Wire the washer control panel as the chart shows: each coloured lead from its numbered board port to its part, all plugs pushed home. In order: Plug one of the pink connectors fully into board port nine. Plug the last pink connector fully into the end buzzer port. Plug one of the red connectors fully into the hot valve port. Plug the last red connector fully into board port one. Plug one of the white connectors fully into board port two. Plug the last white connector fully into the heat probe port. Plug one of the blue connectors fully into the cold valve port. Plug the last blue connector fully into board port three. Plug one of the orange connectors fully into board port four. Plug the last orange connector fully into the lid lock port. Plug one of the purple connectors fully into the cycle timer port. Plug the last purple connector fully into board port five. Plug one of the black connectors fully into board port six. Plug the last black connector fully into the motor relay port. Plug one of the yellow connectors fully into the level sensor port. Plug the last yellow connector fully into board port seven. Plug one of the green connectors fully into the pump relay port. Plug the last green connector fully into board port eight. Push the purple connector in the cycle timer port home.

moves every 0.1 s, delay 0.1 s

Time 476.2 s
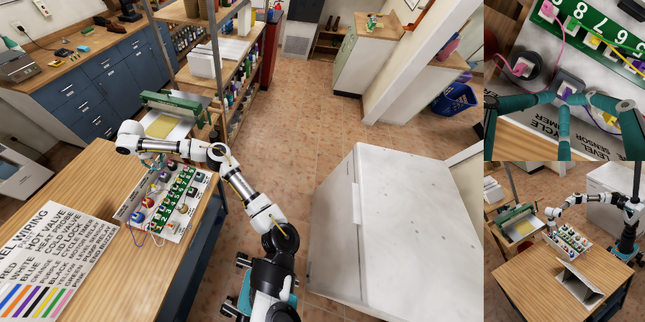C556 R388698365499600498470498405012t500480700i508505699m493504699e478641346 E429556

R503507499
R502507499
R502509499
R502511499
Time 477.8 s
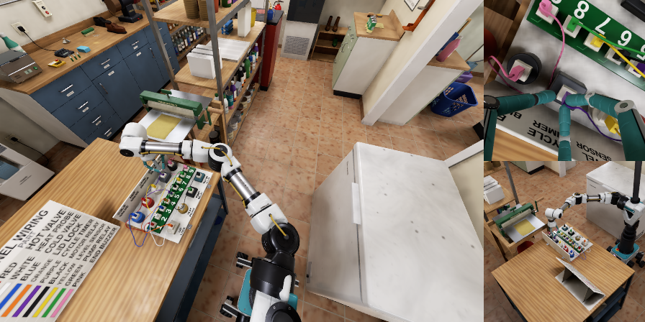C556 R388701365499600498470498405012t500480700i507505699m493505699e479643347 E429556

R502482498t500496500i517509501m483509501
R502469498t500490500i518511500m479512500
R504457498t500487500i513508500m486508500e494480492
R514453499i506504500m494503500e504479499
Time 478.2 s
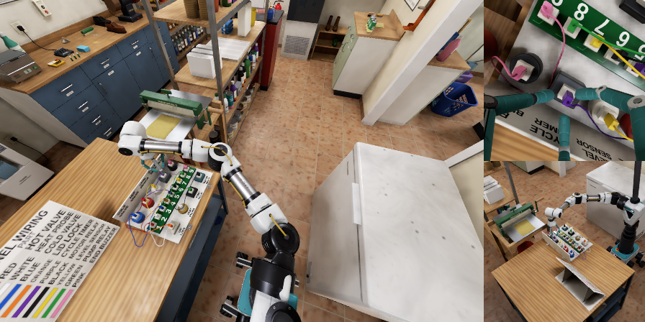C556 R389698365499600498470498405039t500476700i523513699m476514700e479642346 E429556

R529454502e522482510
R549460504e541488523
R567469508m501500500
R579476509
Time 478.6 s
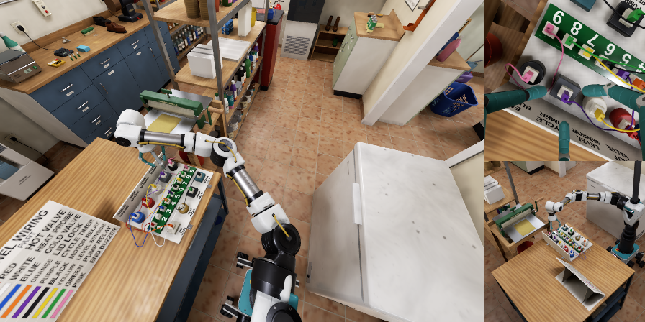C556 R396684366499600499470498405055t500467700i529517699m470517699e486635349 E429556

R586482509
R587484510
R587484509e575509521
R586483509
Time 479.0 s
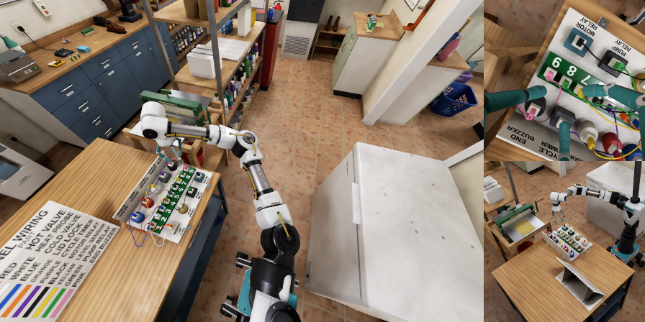C556 R421678369499600499470499405055t500467700i529517699m471517699e508637360 E429556

R583484508
R575485507
R561488506
R544491503
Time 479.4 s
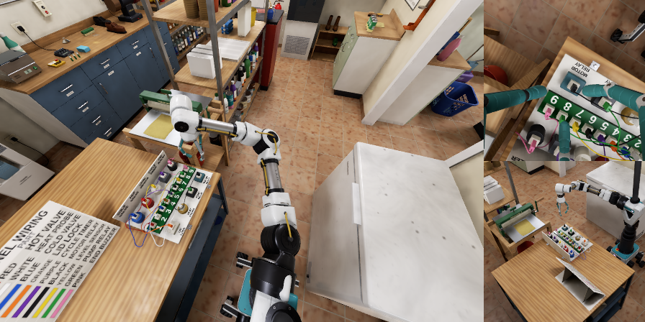C556 R447673373498600499470498405055t500467700i529517699m471517699e531640364 E429556

R525495501e524492497
Re512493498
hold
hold
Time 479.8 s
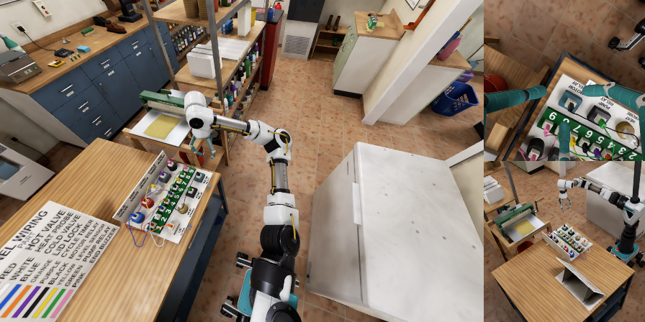C556 R458671374499600498470498405055t500467700i529517699m471517699e541638364 E429556

hold
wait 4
R500499499
hold
hold
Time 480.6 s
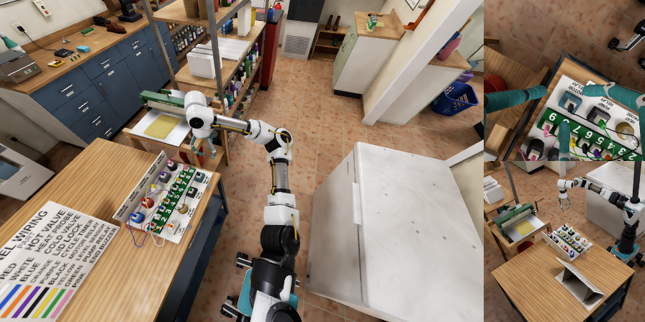C556 R458671374499600498470498405055t500467700i529517699m471517699e541637364 E429556

hold
hold
hold
hold
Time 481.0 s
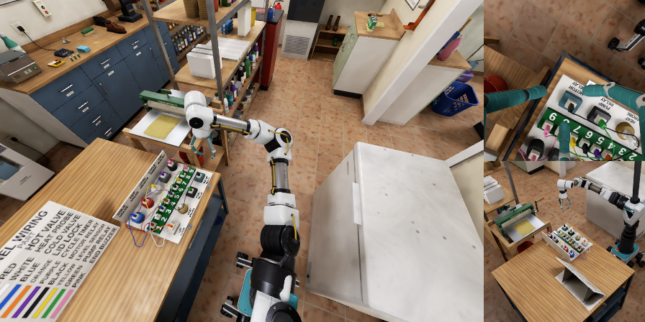C556 R458671374499600498470498405055t500467700i529517699m471517699e541637364 E429556

hold
hold
hold
hold
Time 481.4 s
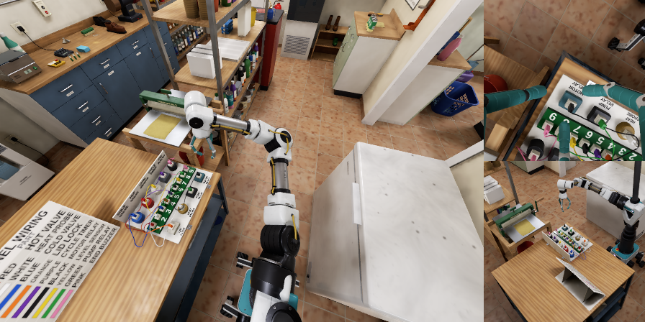C556 R458671374499600498470498405055t500467700i529517699m471517699e541637364 E429556

done
